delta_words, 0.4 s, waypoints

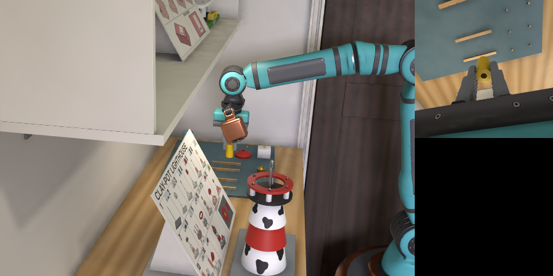R 93 643 1546, 0 100 0, 99 0 -16, 21. Camera 1557, 1 37 93, 100 -3 0

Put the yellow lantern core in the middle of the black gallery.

R right 52 up 73 near 142 tipaway 0 close 21
